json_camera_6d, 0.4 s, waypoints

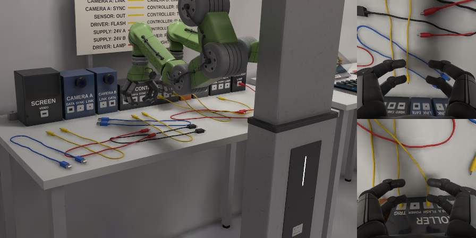R -15 -107 1939, -3 95 31, -83 14 -53, 39, tips 19 -28 130, 18 28 131, -18 28 131, -18 -28 131. L -139 -54 1696, -2 95 30, -81 16 -57, 40, tips 18 28 130, 18 -27 130, -18 -27 130, -18 27 130. Base. Camera 551, 2 -95 -30
{"right": {"position": [-0.015, -0.107, 1.939], "rotation": [0.552, 0.272, -0.788, -0.833, 0.143, -0.535], "gripper": 0.039, "thumb": [0.019, -0.028, 0.130], "index": [0.018, 0.028, 0.131], "middle": [-0.018, 0.028, 0.131], "ring": [-0.018, -0.028, 0.131]}, "left": {"position": [-0.139, -0.054, 1.696], "rotation": [0.590, 0.256, -0.765, -0.807, 0.165, -0.567], "gripper": 0.040, "thumb": [0.018, 0.028, 0.130], "index": [0.018, -0.027, 0.130], "middle": [-0.018, -0.027, 0.130], "ring": [-0.018, 0.027, 0.130]}, "base": [0.000, 0.000, 0.000]}

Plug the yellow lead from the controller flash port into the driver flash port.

{"right": {"position": [0.122, -0.149, 2.004], "rotation": [0.545, 0.264, -0.795, -0.838, 0.142, -0.527], "gripper": 0.040, "thumb": [0.019, -0.028, 0.130], "index": [0.018, 0.028, 0.130], "middle": [-0.018, 0.028, 0.131], "ring": [-0.018, -0.029, 0.131]}, "left": {"position": [-0.138, -0.054, 1.696], "rotation": [0.590, 0.256, -0.765, -0.807, 0.163, -0.568], "gripper": 0.040, "thumb": [0.018, 0.028, 0.130], "index": [0.018, -0.028, 0.130], "middle": [-0.018, -0.028, 0.130], "ring": [-0.018, 0.028, 0.130]}, "base": [0.000, 0.000, 0.000]}
